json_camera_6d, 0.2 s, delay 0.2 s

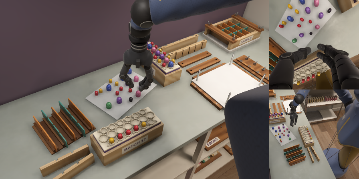R 7 -22 1049, -4 73 68, 100 5 0, 18, tips 0 -21 177, 15 19 178, -15 19 178. Camera 866, 4 -72 -69
{"arm": {"position": [0.007, -0.022, 1.049], "rotation": [0.033, -0.682, 0.730, 0.999, 0.053, 0.004], "gripper": 0.018, "thumb": [0.000, -0.021, 0.177], "index": [0.015, 0.019, 0.178], "middle": [-0.015, 0.019, 0.178]}}

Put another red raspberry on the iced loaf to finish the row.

{"arm": {"position": [-0.015, -0.056, 1.141], "rotation": [-0.266, -0.673, 0.690, 0.963, -0.153, 0.221], "gripper": 0.018, "thumb": [0.000, -0.020, 0.177], "index": [0.015, 0.020, 0.178], "middle": [-0.015, 0.020, 0.178]}}
